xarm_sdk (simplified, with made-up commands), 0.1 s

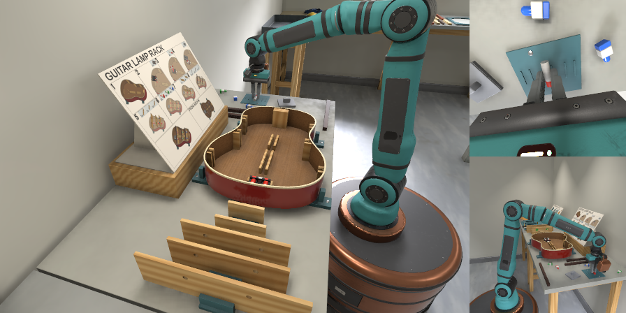R 535 -407 10, 0 0 -100, 95 -30 0, 13. Camera 636 788 549, 0 -80 -60, -100 1 -2
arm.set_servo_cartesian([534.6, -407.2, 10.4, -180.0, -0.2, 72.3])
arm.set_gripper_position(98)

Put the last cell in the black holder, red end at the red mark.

arm.set_servo_cartesian([534.9, -406.9, 23.9, -180.0, -0.2, 72.3])
arm.set_gripper_position(59)
